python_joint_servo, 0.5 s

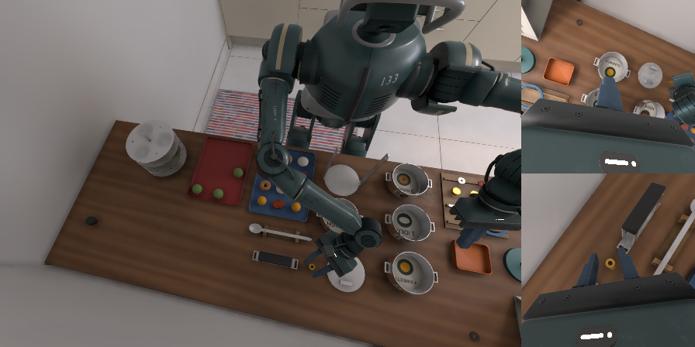R joints 81 -5 -98 65 -135 99 116, 576 -14 63, 51 -49 -71, -70 -71 -1, 36. L joints 120 68 -102 125 -99 85 66, 450 291 241, 49 9 -87, 17 -99 0, 0. Torso joints 342. Base. Camera 605 -121 833, -35 -14 -93, -23 97 -6
right.servo_j([1.418, -0.083, -1.717, 1.131, -2.363, 1.729, 2.021])
right.gripper.move(0.036)
left.servo_j([2.091, 1.194, -1.777, 2.180, -1.736, 1.476, 1.146])
left.gripper.move(0.000)
torso.move(0.342)
base.move(0.000, 0.000, 0.000)

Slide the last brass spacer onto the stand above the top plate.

right.servo_j([1.357, -0.103, -1.750, 1.077, -2.390, 1.674, 2.039])
